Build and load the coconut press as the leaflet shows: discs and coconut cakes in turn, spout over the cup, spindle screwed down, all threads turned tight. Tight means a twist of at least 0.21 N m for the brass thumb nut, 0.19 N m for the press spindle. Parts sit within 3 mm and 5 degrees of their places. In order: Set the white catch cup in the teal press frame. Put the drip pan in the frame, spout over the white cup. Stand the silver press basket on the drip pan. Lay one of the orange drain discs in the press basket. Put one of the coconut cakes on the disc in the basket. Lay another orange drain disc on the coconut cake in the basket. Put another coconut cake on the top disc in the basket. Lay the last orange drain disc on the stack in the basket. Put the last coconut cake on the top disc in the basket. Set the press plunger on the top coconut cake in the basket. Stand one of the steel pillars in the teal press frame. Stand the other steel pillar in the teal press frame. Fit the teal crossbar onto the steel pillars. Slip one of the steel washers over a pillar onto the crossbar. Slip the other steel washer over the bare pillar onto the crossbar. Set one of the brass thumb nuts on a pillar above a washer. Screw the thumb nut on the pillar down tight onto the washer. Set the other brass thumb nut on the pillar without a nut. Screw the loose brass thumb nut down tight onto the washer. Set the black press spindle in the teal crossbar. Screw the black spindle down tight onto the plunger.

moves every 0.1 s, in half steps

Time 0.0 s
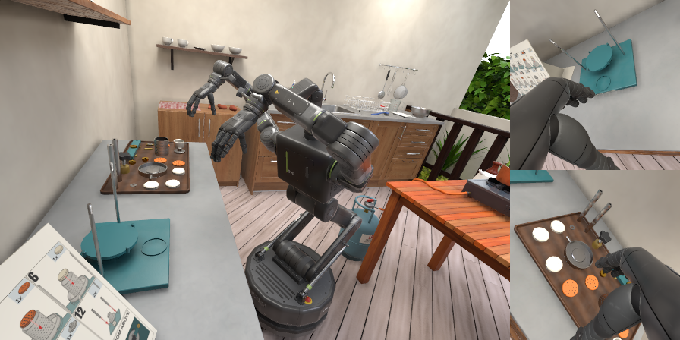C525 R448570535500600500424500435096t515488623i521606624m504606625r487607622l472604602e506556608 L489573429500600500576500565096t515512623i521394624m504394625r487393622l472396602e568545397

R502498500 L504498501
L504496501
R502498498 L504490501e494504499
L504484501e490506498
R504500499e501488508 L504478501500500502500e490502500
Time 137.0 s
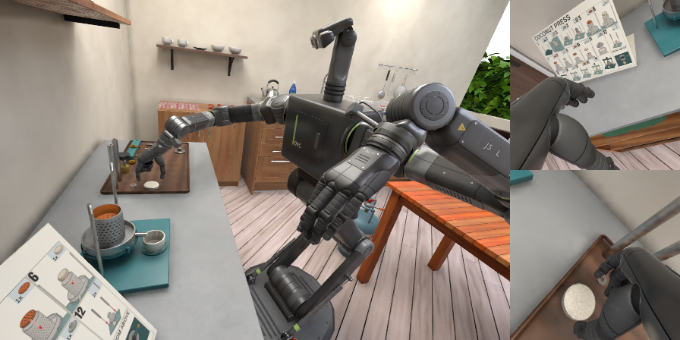C525 R412622465500600500410500456046t515505625i515589626m506544574r490540566l478539560e470572546 L541561337500600500587500549096t515512623i521394624m504394625r487393622l472396602e633545337

hold
hold
R500510502
R500522502
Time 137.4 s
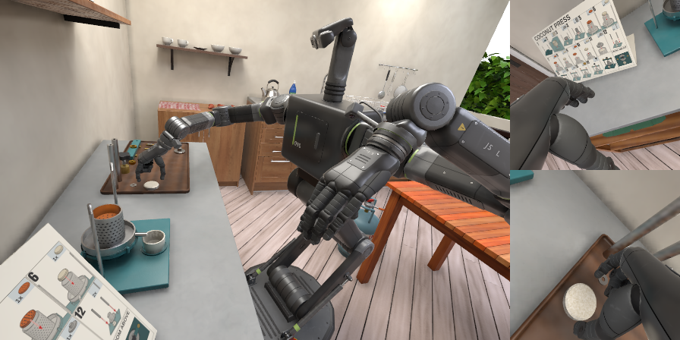C525 R412623465500600500410500456046t515505625i515589626m506544574r490540566l478539560e470572546 L541561337500600500587500549096t515512623i521394624m504394625r487393622l472396602e633545337

R500530500
R500528500500502500500
R500522500
R500514500
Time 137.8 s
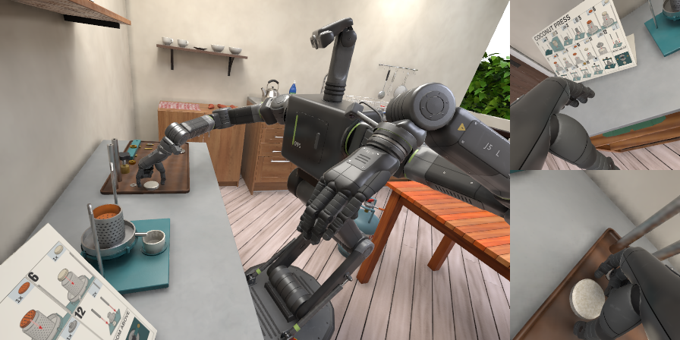C525 R412629465500600500410500457046t515505625i515589626m506544574r490540566l478539560e471575546 L541561337500600500587500549096t515512623i521394624m504394625r487393622l472396602e633545337

hold
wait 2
Rt500504500i500497500
hold
Ri500497500
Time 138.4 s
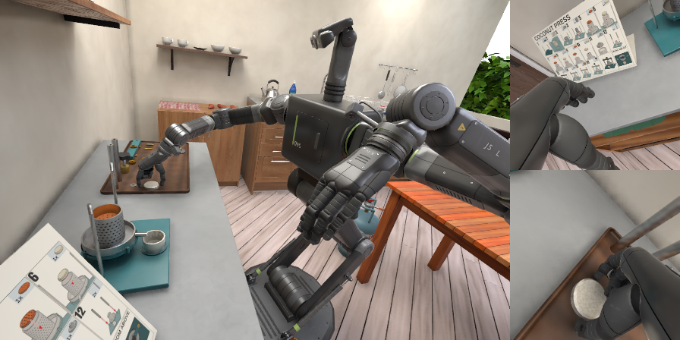C525 R412629465500600500410500457041t515509625i515586626m506544574r490540566l478539560e471575546 L541561337500600500587500549096t515512623i521394624m504394625r487393622l472396602e633545337

Rt500503500i500496500
Rt500503500
Rt500503500i500496500
Rt500503500i500496500
Rt500503500i500496500
Rt500503500i500495500
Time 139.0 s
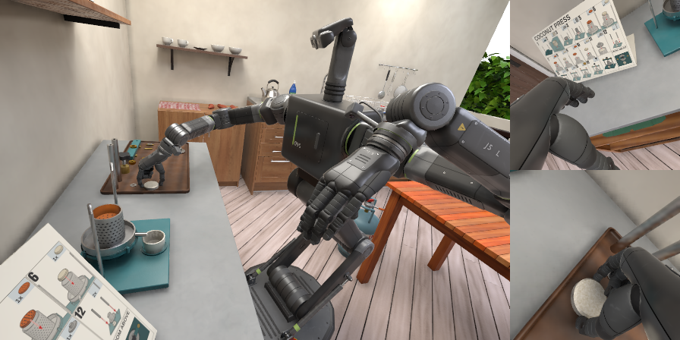C525 R412629465500600500410500457035t515512625i515580626m506544574r490540566l478539560e471575546 L541561337500600500587500549096t515512623i521394624m504394625r487393622l472396602e633545337

Rt500501500i500498500m500500499l501500499
Rm500500498r500500498
Rl500500498
Rt500503500i500498500m500500498
Rr500500499
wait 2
R500488500l501501499
R502476500
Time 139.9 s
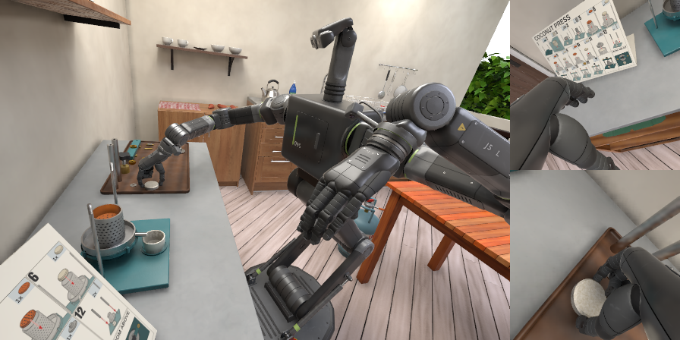C525 R412629465500600500410500457034t515513625i515580626m506544572r490540564l478539558e471575546 L541561337500600500587500549096t515512623i521394624m504394625r487393622l472396602e633545337

R508464498
R518458492e494482500
R534456479e494484498
R551456465e492492490
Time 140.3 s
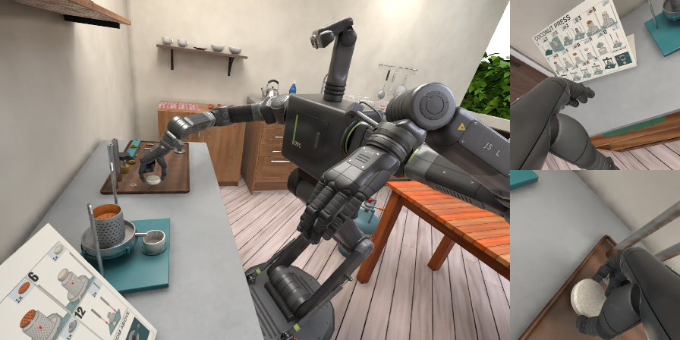C525 R416621463500600500410500457034t515513625i515580626m506544572r490540564l479540557e470572546 L541561337500600500587500549096t515512623i521394624m504394625r487393622l472396602e633545337

R567456451i500497499e488500478
R573454439
R573454429
R571456421i500498500
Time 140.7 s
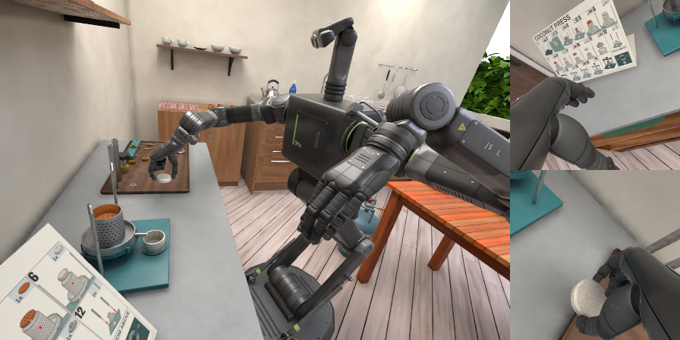C525 R431611451500600500410500457033t515513625i515579625m506544572r490540564l479540557e467573539 L541561337500600500587500549096t515512623i521394624m504394625r487393622l472396602e633545337

R563456413
R554458407e466504401
R540458403
R528458399
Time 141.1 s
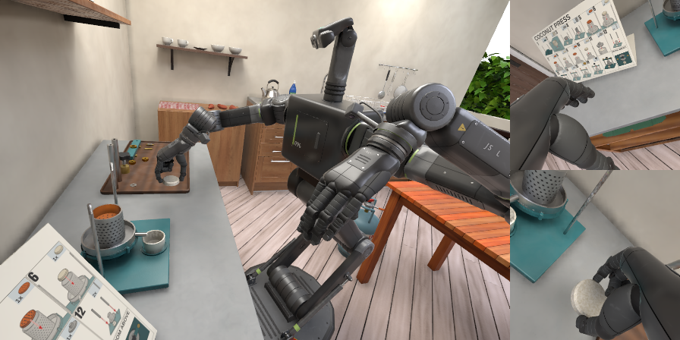C525 R442603432500600500410500457033t515513625i515579625m506544572r490540564l479540557e460574519 L541561337500600500587500549096t515512623i521394624m504394625r487393622l472396602e633545337

R516458396
R502462396
R488464396
R474466396e504466400
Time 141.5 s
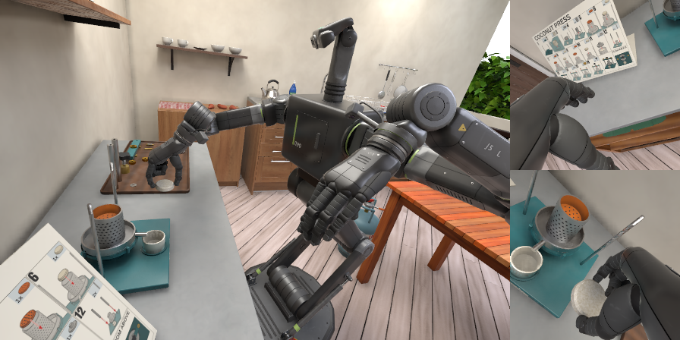C525 R443595409500600501410501457033t515513625i515579625m506544572r490540564l479540557e458571495 L541561337500600500587500549096t515512623i521394624m504394625r487393622l472396602e633545337

R460470399e508460404
R450472403
R442478413t499503499
R439480423
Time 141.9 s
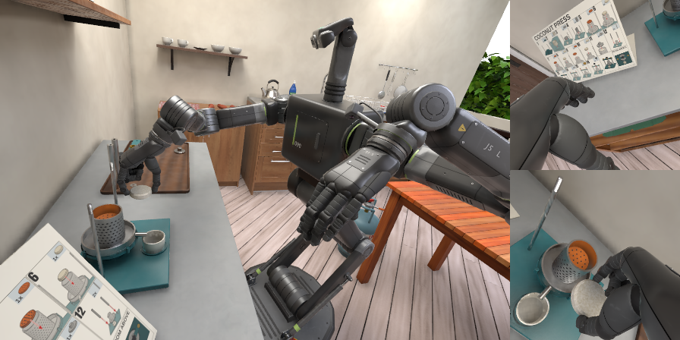C525 R434589388501600501410501457033t515513625i515579625m506544572r490540564l479540557e461563475 L541561337500600500587500549096t515512623i521394624m504394625r487393622l472396602e633545337

R439488435
R445494449t500502500
R457504465
R470512481
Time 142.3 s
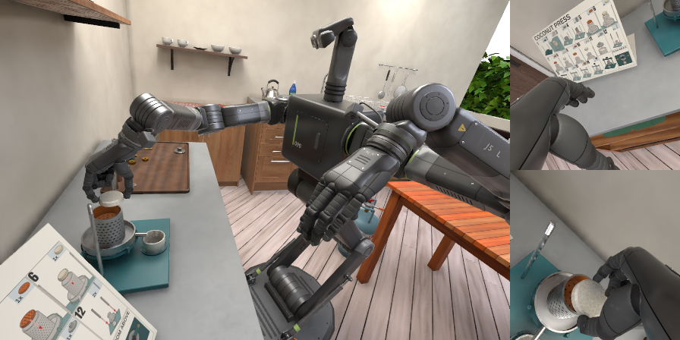C525 R423588376501600501410501457033t515514624i515579625m506544572r490540564l479540557e467556461 L541561337500600500587500549096t515512623i521394624m504394625r487393622l472396602e632545336

R482516492
R492514500
R498508504
R500502504
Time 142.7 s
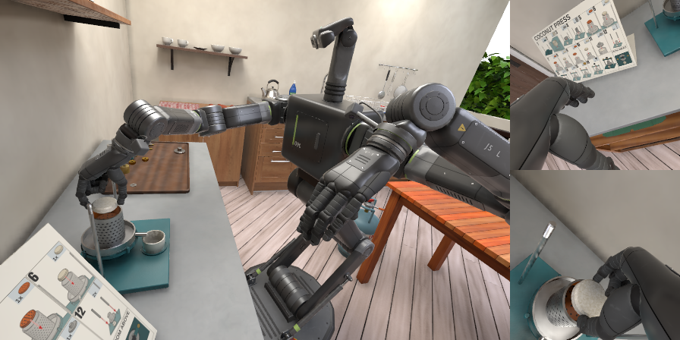C525 R421591374500600500410500457032t515514624i515579625m506544572r490540564l479540557e468557459 L540561337500600500587500549096t515512623i521394624m504394625r487393622l472396602e632545336

hold
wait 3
R500498504
R500496506
hold
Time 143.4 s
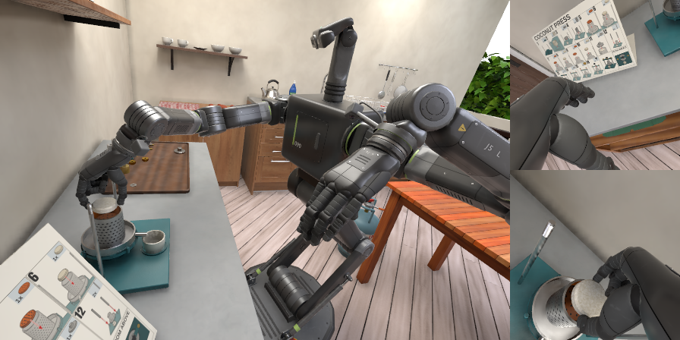C525 R421592375500600500410500457032t515514624i515579625m506544572r490540564l479540557e468557460 L541561337500600500587500549096t515512623i521394624m504394625r487393622l472396602e633545337

hold
R502498502
hold
R502500502
R502502504
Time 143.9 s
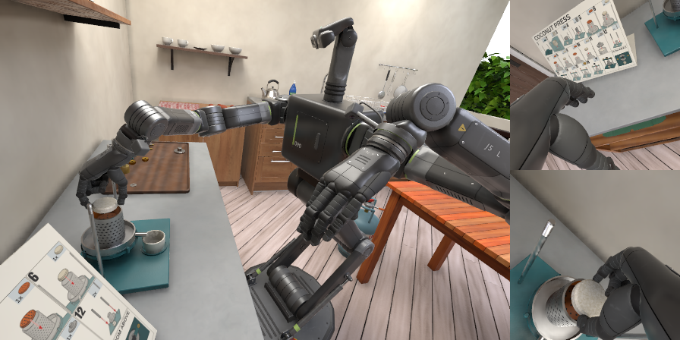C525 R421592375500600500410500457032t515514624i515579625m506544572r490540564l479540557e468558460 L541561337500600500587500549096t515512623i521394624m504394625r487393622l472396602e633545337

R502504502
R500504502
R502504502
R502506504
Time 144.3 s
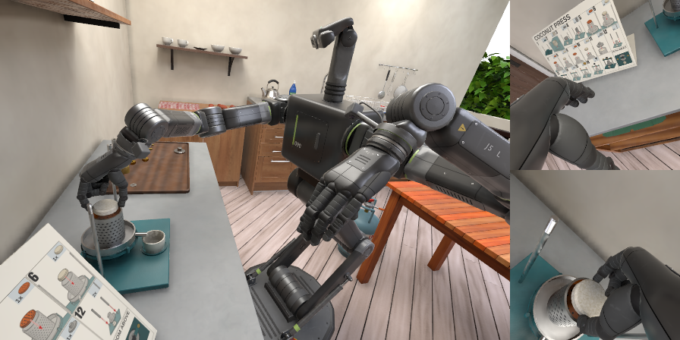C525 R421593375500600500410500457032t515514624i515579625m506544572r490540564l479540557e468558460 L541561337500600500587500549096t515512623i521394624m504394625r487393622l472396602e633545337

R500506504
hold
R502500502
hold
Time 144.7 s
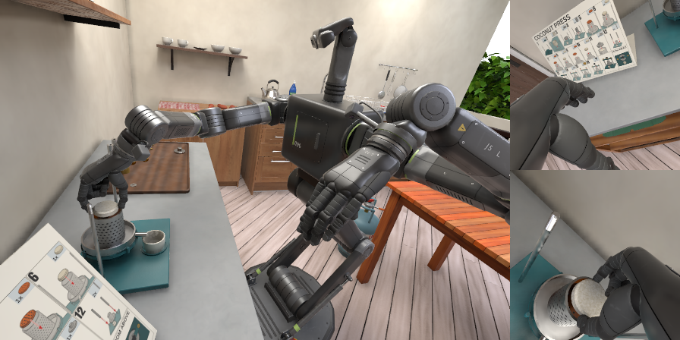C525 R421594375500600500410500457032t515514624i515579625m506544572r490540564l479540557e468559460 L540561337500600500587500549096t515512623i521394624m504394625r487393622l472396602e632545337

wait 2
Rt501501500i500499500
Rt501500500i500499500
Rt500499500i500501500
Rt499498500i500502500
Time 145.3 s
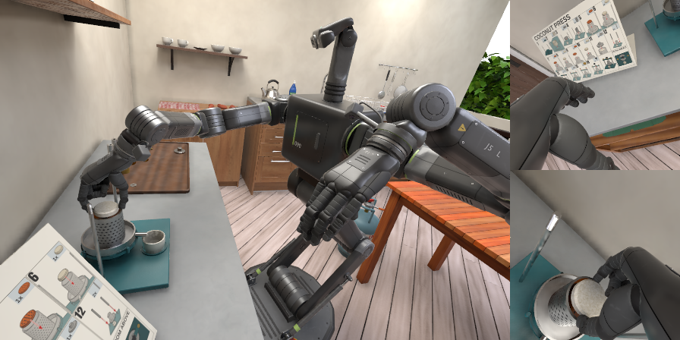C525 R421594375500600500410500457033t515513624i515579625m506544572r490540564l479540557e468559460 L541561337500600500587500549096t515512623i521394624m504394625r487393622l472396602e633545337

Rt499497500i500503500
Rt500496500i500505500
Rt500491500i500509500m500500502r500500501l500500501
Rt500487500i500513500r500500502l500500502
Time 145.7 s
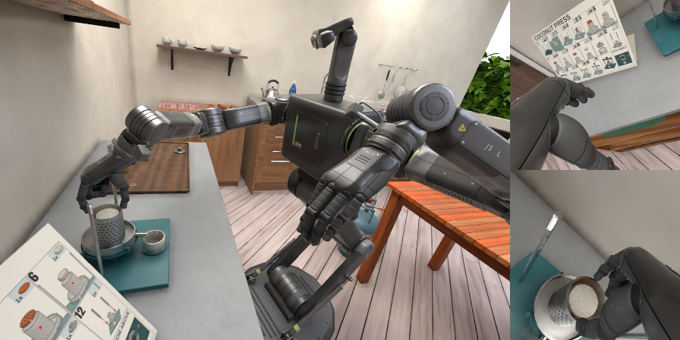C525 R421594375500600500410500457041t515508624i515585625m506544572r490540564l479540557e468559460 L541561337500600500587500549096t515512623i521394624m504394625r487393622l472396602e633545337

Rt500484500i500515500m500500502
Rt501488499i500512499
Rt501491499i501507499l500499501
Rt500494499i500506499
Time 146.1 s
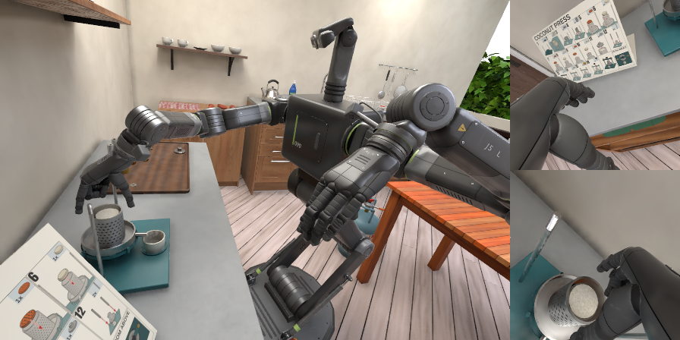C525 R421594375500600500410500457066t515492624i515601625m506544574r490540566l479540559e468559460 L541561337500600500587500549096t515512623i521394624m504394625r487393622l472396602e632545337

Rt500496499
hold
R500494502t500508501i500496501
R500478504t500513501i500491501
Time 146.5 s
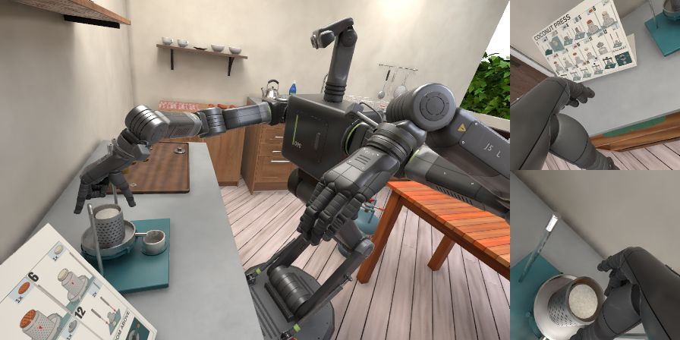C525 R421594375500600500410500457064t515493624i515601625m506544574r490540566l478539560e468559460 L541561337500600500587500549096t515512623i521394624m504394625r487393622l472396602e632545337

R500458506t500516501i500488501
R498436512t500513500i500491499
R492426526t500513500i500490499e486460516
R485424554t500514500i500489500
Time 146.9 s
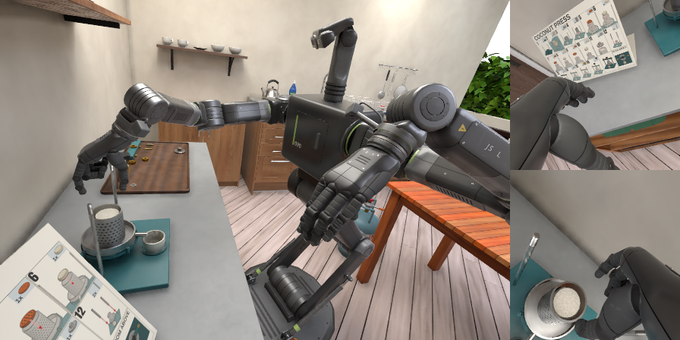C525 R420581378500600500410500457040t515511624i515587625m506544574r490540566l478539560e467553461 L541561337500600500587500549096t515512623i521394624m504394625r487393622l472396602e632545337

R477434580t500507500i500487500
R476448596t500503500i500494500
R476460604t500502500i500495500
R478470608i500497500
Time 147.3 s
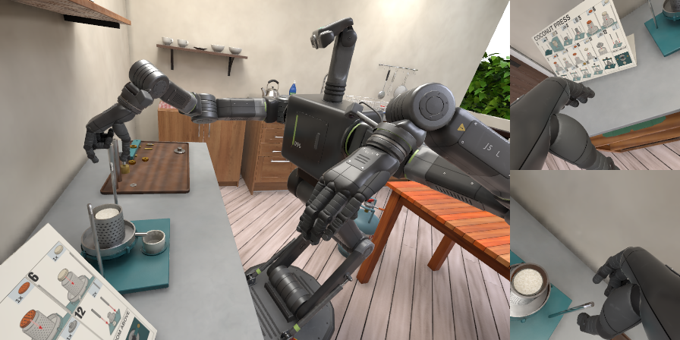C525 R415571398499600500410499457029t515517624i515577625m506544574r490540566l478539560e459552477 L540561337500600500587500549096t515512623i521394624m504394625r487393622l472396602e632545336

R478478610t500499500i500498500
R480486608t501508499i501490499m500500499r500500499l500500499e482506592
R482490610500496498500t500501500i500499500m500500501r500500501l501500500e488506598
R484494614500488498500m500500501
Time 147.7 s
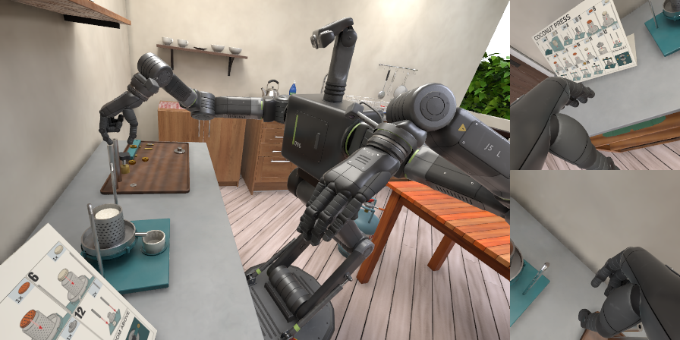C525 R411568421500600500411500455022t516520624i516572625m506543574r490540566l479539559e455553497 L541561337500600500587500549096t515512623i521394624m504394625r487393622l472396602e633545337

R484498612500482498500m500500501r500500501
R486502612502480500500
R488504610502478500500
R490508612500476500500
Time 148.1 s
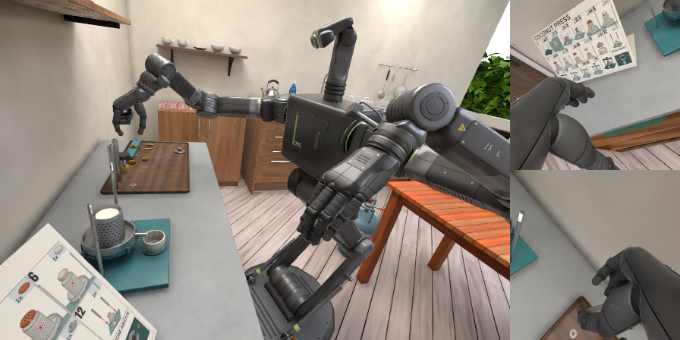C525 R408569441500600501417500444026t515518624i515574625m506543574r490540567l479539560e456557519 L541561337500600500587500549096t515512623i521394624m504394625r487393622l472396602e633545337

R490510612500474498500
R492514612500474498500
R492516612500474498500
R496518610500474500500e539498585
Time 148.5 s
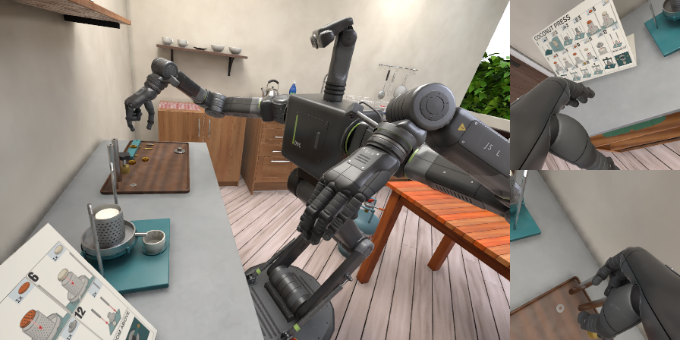C525 R406572467500600500431500428026t515518624i515575625m506543574r490540567l479539560e462559538 L541561337500600500587500549096t515512623i521394624m504394625r487393622l472396602e633545337

R498520608500474500500e543494581
R498524610500474500500
R498526606500474498500
R500528608500474500500
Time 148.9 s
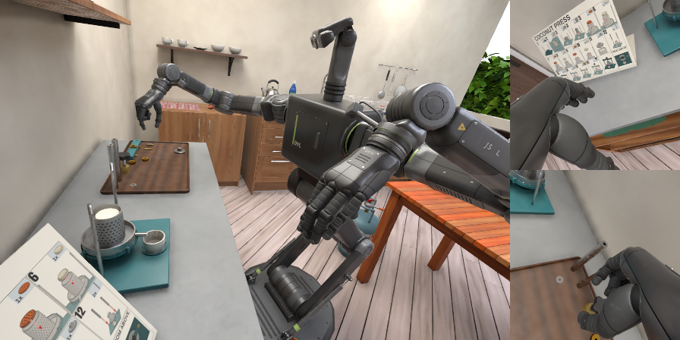C525 R406578490500600500446500416026t515518624i515575625m506543574r490540567l479539560e472558554 L541561337500600500587500549096t515512623i521394624m504394625r487393622l472396602e633545337

R502530608500474500500
R504532606500476500500
R504534604500478498500
R506536602502480500500
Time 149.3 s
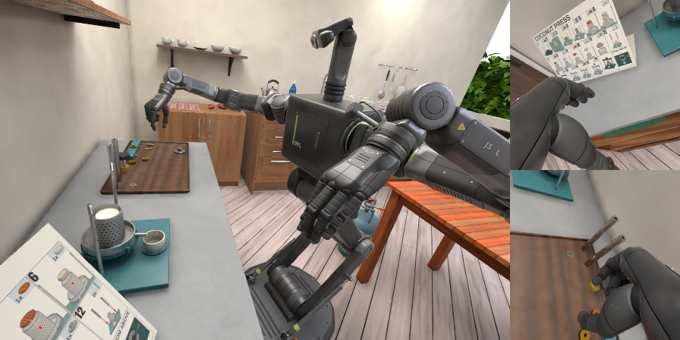C525 R406584510500600500459500409026t515518624i515575625m506543574r490540567l479539560e480556564 L541561337500600500587500549096t515512623i521394624m504394625r487393622l472396602e633545337

R506538602502482500500
R508540600
R510544600
R512546598
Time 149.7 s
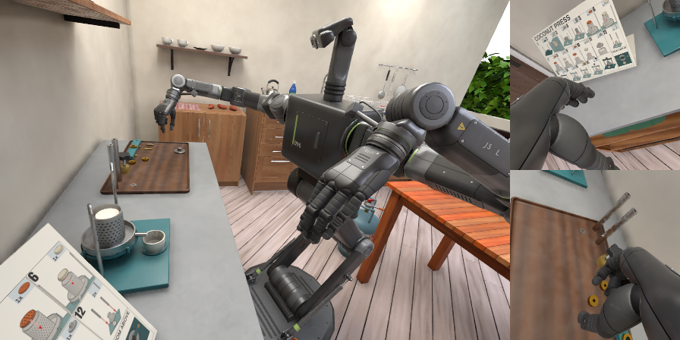C525 R408594534500600500466500406026t515518624i515575625m506543574r490540567l479539560e487551570 L541561337500600500587500549096t515512623i521394624m504394625r487393622l472396602e633545337

R514548596
R514552594
R514556590
R515562586
